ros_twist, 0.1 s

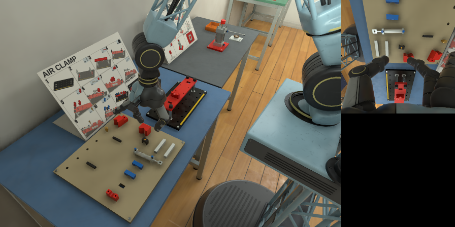R 489 274 980, 1 0 -100, 99 14 1, 48, tips 0 -37 175, 30 125 157, 0 34 178, -30 125 157. Camera 109 683 1547, 42 -60 -68, -79 -61 5

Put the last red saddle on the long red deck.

twist: {linear: {x: -0.074, y: 0.294, z: -0.026}, angular: {x: 0.00, y: 0.00, z: 0.00}}
gripper: {position: 0.048}
thumb: {thumb_x: 0.000, thumb_y: 0.000, thumb_z: 0.000}
index: {index_x: 0.000, index_y: 0.000, index_z: 0.000}
middle: {middle_x: 0.000, middle_y: 0.000, middle_z: 0.000}
ring: {ring_x: 0.000, ring_y: 0.000, ring_z: 0.000}
